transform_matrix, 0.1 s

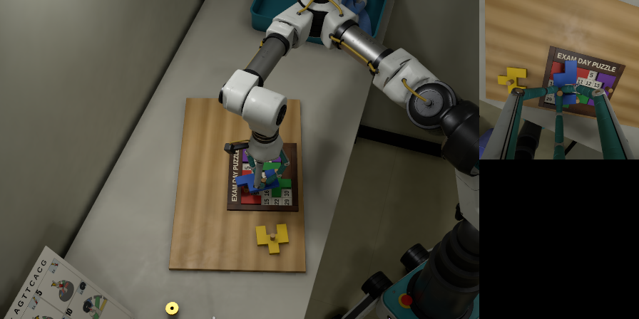R 379 -403 881, -1 -2 -100, -80 -60 2, 7, tips 0 -9 198, 9 6 199, -9 6 198. Camera 889 252 2166, -32 -48 -82, -82 58 -1
matrix: 0.599 -0.800 -0.008 0.379 -0.800 -0.599 -0.017 -0.403 0.009 0.017 -1.000 0.881; gripper: 0.007; thumb: 0.000 -0.009 0.198; index: 0.009 0.006 0.199; middle: -0.009 0.006 0.198

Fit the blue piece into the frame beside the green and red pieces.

matrix: 0.372 -0.928 -0.022 0.363 -0.928 -0.371 -0.014 -0.372 0.005 0.026 -1.000 0.868; gripper: 0.006; thumb: 0.000 0.005 0.193; index: -0.011 -0.005 0.190; middle: 0.010 -0.004 0.190
